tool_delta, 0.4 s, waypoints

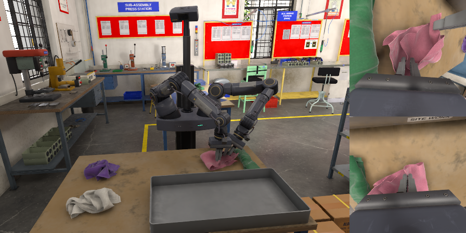R 219 608 1084, -6 100 0, -99 -6 -9, 2. L 285 641 1184, -56 79 -25, -81 -58 -1, 12. Base. Camera 665, -1 32 95, 100 3 0

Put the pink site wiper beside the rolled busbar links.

R487479499499499489498 L490507490500501499501 B500500500
